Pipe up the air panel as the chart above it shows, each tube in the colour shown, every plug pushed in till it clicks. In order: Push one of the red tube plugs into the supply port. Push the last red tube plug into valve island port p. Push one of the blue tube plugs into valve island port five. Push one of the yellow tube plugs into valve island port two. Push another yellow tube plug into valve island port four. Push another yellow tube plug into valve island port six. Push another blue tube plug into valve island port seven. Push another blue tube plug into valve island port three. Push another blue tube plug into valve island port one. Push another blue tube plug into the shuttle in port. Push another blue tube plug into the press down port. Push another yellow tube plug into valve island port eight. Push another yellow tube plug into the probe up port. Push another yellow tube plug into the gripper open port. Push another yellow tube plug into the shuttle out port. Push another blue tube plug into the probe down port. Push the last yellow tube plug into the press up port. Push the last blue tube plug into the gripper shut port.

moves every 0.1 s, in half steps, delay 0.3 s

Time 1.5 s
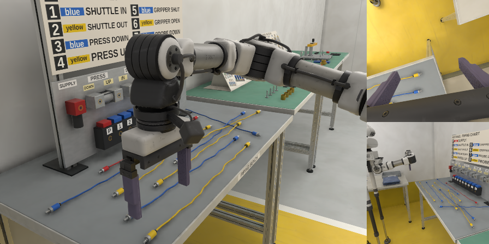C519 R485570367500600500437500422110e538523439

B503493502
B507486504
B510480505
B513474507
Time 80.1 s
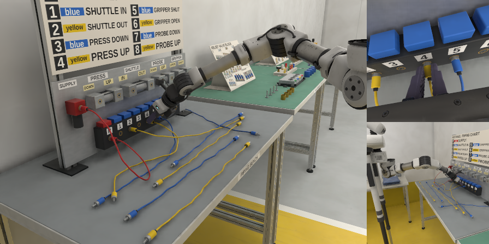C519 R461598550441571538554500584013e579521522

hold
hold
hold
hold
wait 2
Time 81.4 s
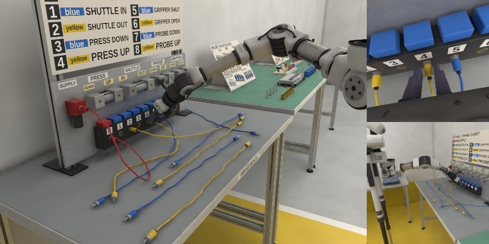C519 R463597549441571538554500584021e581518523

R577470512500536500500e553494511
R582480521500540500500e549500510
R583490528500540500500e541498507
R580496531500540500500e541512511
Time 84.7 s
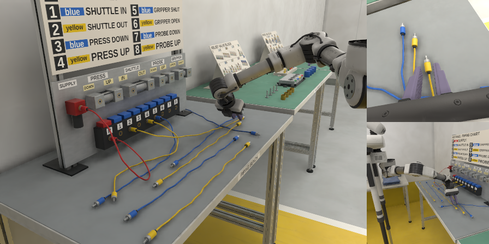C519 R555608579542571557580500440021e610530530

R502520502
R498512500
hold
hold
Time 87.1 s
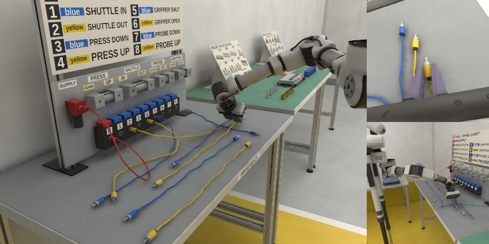C519 R555609582540571559583500444013e611529530

R443468479500462500500
R439474478500462500500
R435478477500462500500
R433480477500462500500
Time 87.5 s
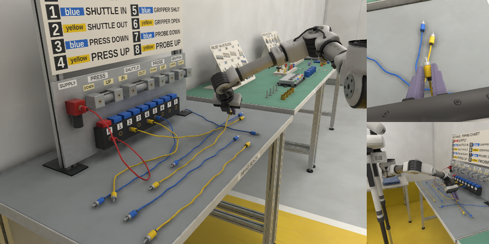C519 R545600578525570567594500465013e612522528

R433484477500462500500
R433488477500464500500
R432490479500462500500
R434492481500462500500
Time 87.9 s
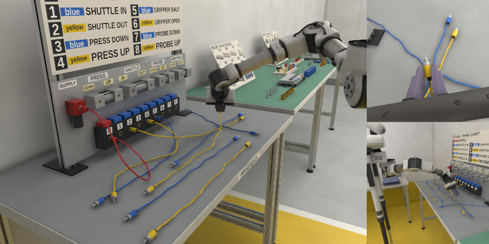C519 R531596573507571571600500491013e610519528

R438494484500462500500
R441496486500462500500
R443500489500462500500e498498500
R447502489500462502500
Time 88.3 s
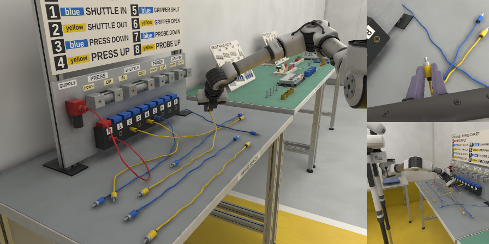C519 R518594569488571570598499517013e608518528

R449504490500462502500
R453506492500462502500
R452508494500462500500
R454510495500464500500
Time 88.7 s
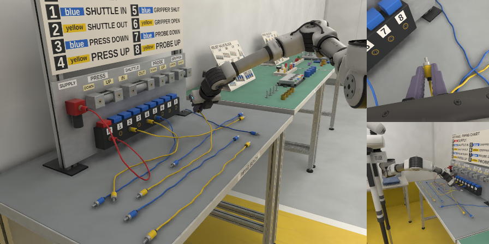C519 R505594567468571563589500546013e608519528

R454510495500464500500
R454510495500462500500e492504501
R452510496500462500500e486502500
R449510500500464502500e476504500
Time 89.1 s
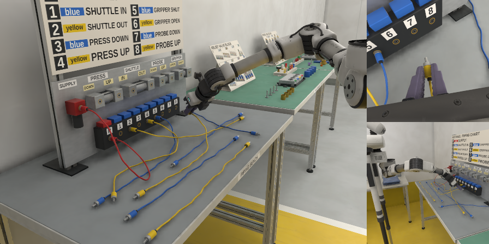C519 R496596566453571553574499567013e607521528

R448510510500470502500
R449506516500478500500
R459504518500488500500
R469500515
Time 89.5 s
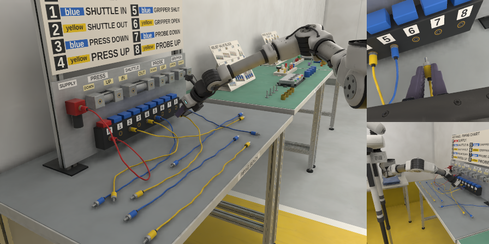C519 R487598566442570541558500581013e603522528

R484500510
hold
hold
hold
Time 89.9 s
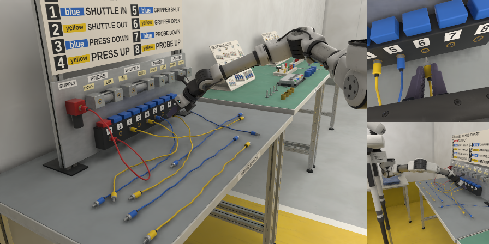C519 R480599569440570538554500584013e597524528

hold
hold
hold
hold
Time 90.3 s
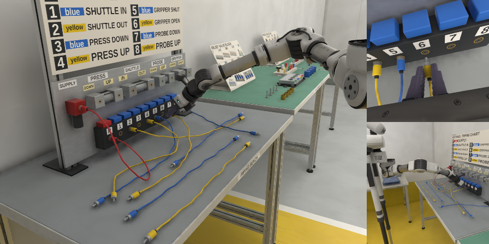C519 R480599569440570538554500584013e597524528

hold
hold
hold
hold
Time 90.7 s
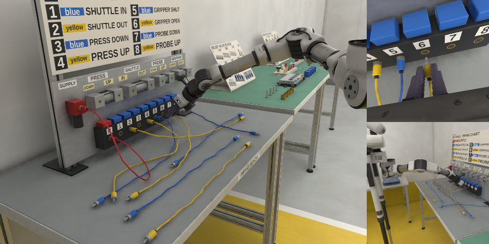C519 R480599569440570538554500584013e597524528

hold
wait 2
R495500505
R489500508
R484500510
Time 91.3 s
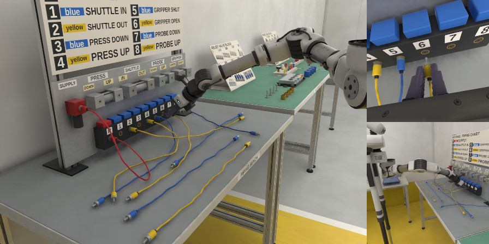C519 R480599569440570538554500584013e597524528

R484500510
R484500512
R484500512
R482500511
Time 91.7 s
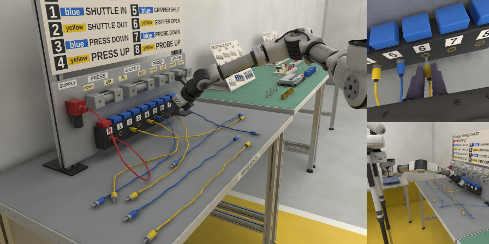C519 R478599571440570538554500584013e594525528

R482500513
R484500512
hold
R495500503
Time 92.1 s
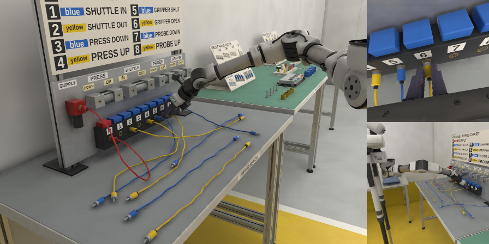C519 R475598572441571538554500584013e592526527

R502500498
R504500499
hold
hold
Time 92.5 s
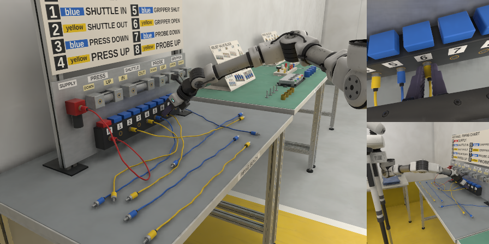C519 R475599572440571538554500584013e592526527

R502500498500500500515
R502500498500500500508
hold
hold
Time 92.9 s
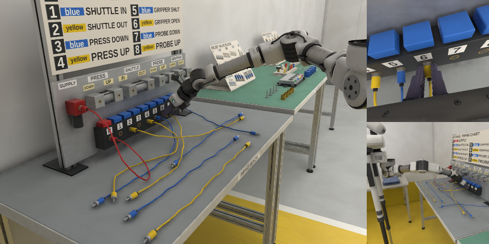C519 R475599572440570538554500584013e592526528

hold
hold
hold
hold
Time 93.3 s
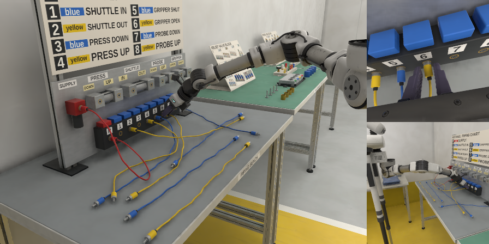C519 R476599572440570538554500584021e592526528

R511484494e509478497
R522470487500502500500
R540456488500510500500
R552454494500518500500
R565458511500528498500
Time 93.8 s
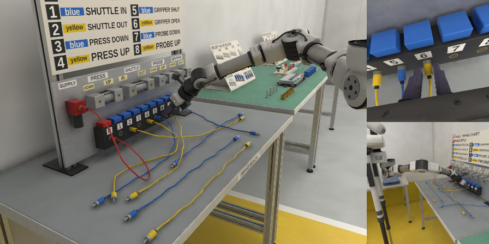C519 R478596571440570539554500584021e594523527

R573470522498536498500e543480499
R578482533498540500500e546500503
R577490537500540500500e540502502
R575496540500540500500
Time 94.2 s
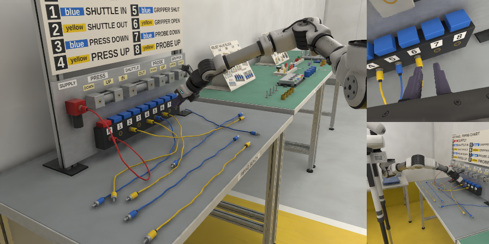C519 R490587572449571549568499573021e603515526

R572500542500540500500
R572506542500540500500
R572508542500538498500
R573512540500538498500
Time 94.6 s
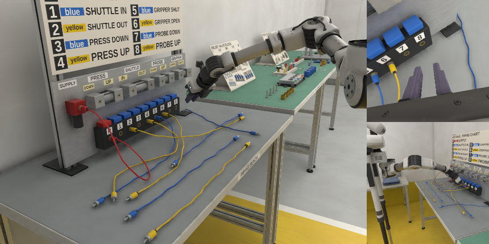C519 R505586580464571561586500551021e610515527

R572512542500540500500
R569514539500540500500e502502500
R569516539500540500500
R569518539500540500500
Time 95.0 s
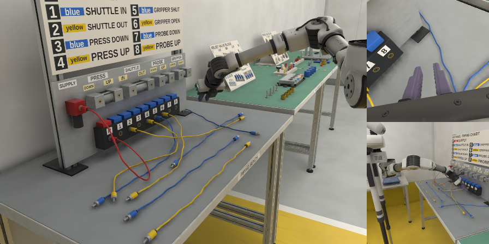C519 R520588589482571568597500526021e613516527

R569520539500540500500
R569522539500540500500
R569524537500540498500
R569526537500540498500
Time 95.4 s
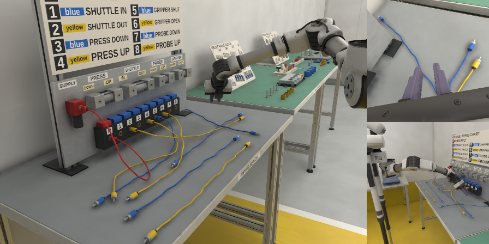C519 R534592597501571571600500498021e613518528

R567528535500538500500
R566530533500538500500
R564530531500540500500
R552530527500540500500
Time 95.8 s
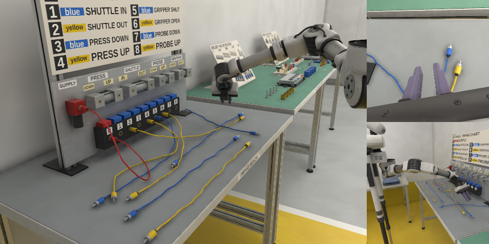C519 R548597605521571568596500471021e612523529

R543530521500536500500
R526530512500528500500
R515530506500518500500
R504518501
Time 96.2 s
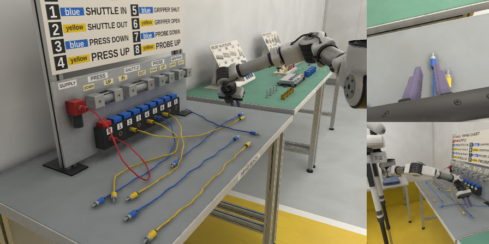C519 R560604611540571559583500444021e608530530

R502508500
hold
hold
R506510511
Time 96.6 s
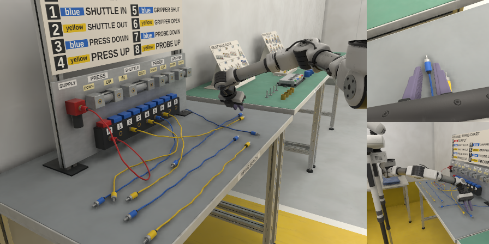C519 R561607611543571556580500439021e605533530

R511522520500502500500
R513530522
R509532518500502500500
R506528511
R503522505
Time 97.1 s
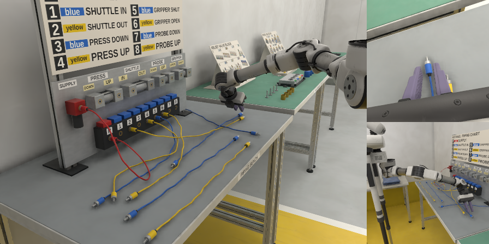C519 R563610614543571556579500439021e604537530

R500512500
hold
hold
R500500500500500500478
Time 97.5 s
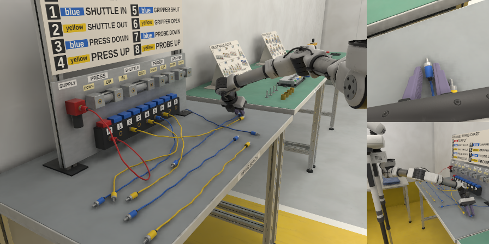C519 R564615616543571556579500438021e603540530

hold
hold
hold
hold
hold
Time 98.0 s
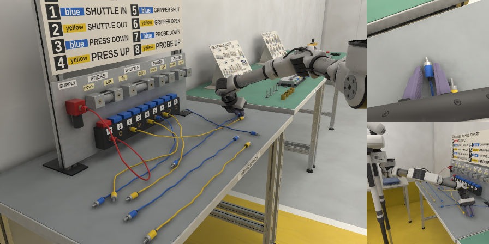C519 R564615615543571556579500438016e603540530

hold
hold
hold
R500480500
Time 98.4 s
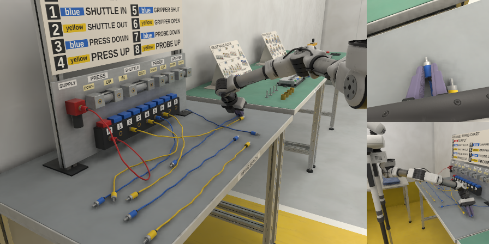C519 R563615615543571556579500438013e603540530

R498462502500498500500
R483454503500486500500
R468462507500472500500
R458468507500464500500
R456474507500462500500
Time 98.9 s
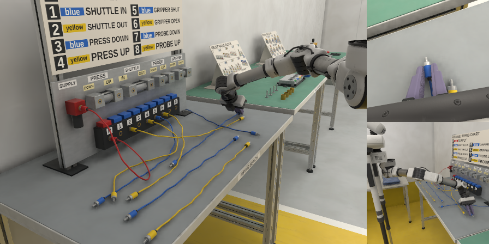C519 R562609616541571557581500441013e605536530

R457478503500462500500
R455480501500462500500
R452480496500460500500
R451480492500462500500e517474495
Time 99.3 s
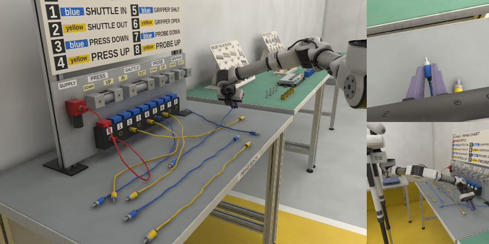C519 R554604617526571566593500464013e608531530

R448480483500462500500
R443480477500462500500
R440482470500462500500
R439484464500462502500
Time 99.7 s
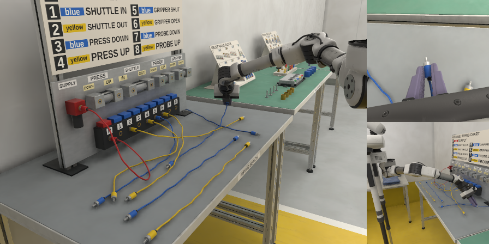C519 R544600615507570571600500490013e611527529

R436484459500462502500
R436486457500462500500
R434492455500462500500
R437496453500462500500
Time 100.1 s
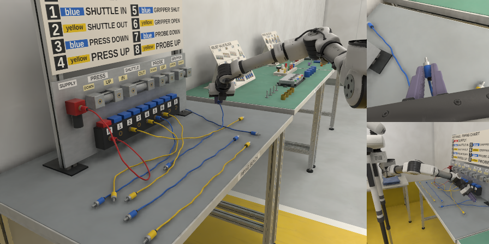C519 R533597609490570570599500514013e614524529

R439500452498462500500
R441500452498462500500e496494499
R441504450500462500500e494494499
R442506448500462502500e496498499
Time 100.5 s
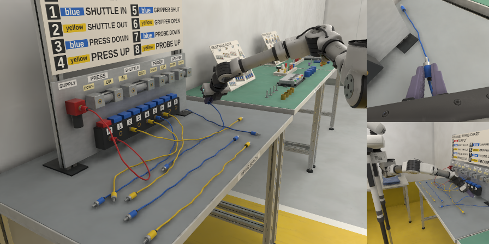C519 R520595600472570565592500539013e614523529

R442508446500462502500e492502501
R442508448500462500500
R440510448500462500500
R437510453500464500500
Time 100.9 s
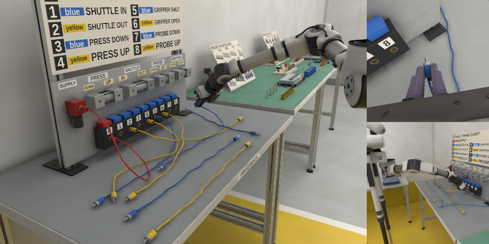C519 R508596590456571555578500562013e613522528

R438508468500470500500
R441506486500478500500
R455504501
R470502509
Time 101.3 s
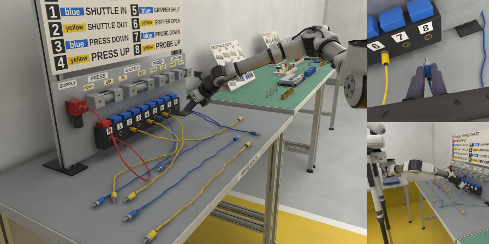C519 R496598580443571543560500580013e607524529

R484498510500500500500
hold
hold
hold
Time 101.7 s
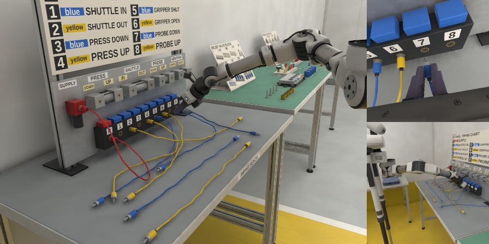C519 R487599580441571538554500584013e602526529

hold
hold
hold
hold
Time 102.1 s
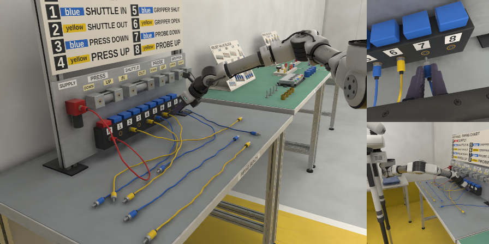C519 R487598580441571538554500584013e602526529

hold
hold
R495502503
R491502507
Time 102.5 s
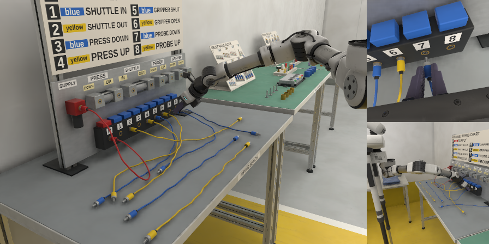C519 R487598580441571538554500584013e602526529

R487502508
R484500510
R484500510
R484500510
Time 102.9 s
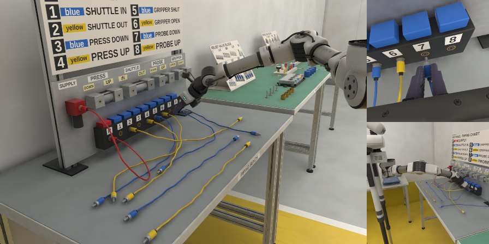C519 R486599581441571538554500584013e600527529

R482502511
R482502513
R484502512
hold
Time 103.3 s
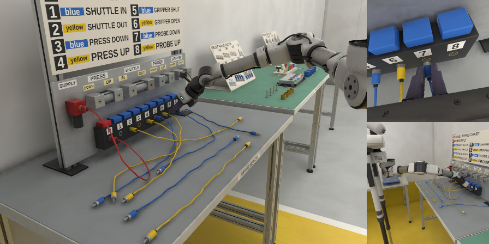C519 R483599583441571538554500584013e597529529

R495500503
R502502498
R504502499
hold
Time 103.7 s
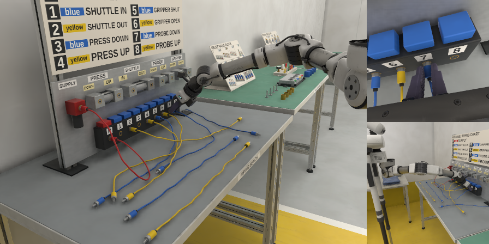C519 R482599583441572538554500584013e596530529

R502500498
hold
hold
hold
